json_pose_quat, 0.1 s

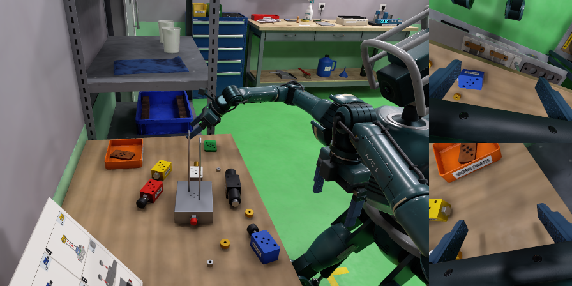R 464 -528 97, 67 -25 -70, -35 -93 0, 103. L 290 94 188, 0 0 -100, 0 100 0, 110. Base. Camera 734 556 646, -28 -83 -48, -95 30 3
{"right": {"position": [0.464, -0.528, 0.097], "rotation": [0.069, 0.907, -0.167, 0.381], "gripper": 0.103}, "left": {"position": [0.290, 0.094, 0.188], "rotation": [0.001, 0.000, -1.000, 0.000], "gripper": 0.110}, "base": [0.000, 0.000, 0.000]}

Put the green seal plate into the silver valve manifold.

{"right": {"position": [0.410, -0.527, 0.092], "rotation": [0.062, 0.911, -0.151, 0.378]}, "left": {"rotation": [0.000, 0.000, -1.000, 0.000]}}
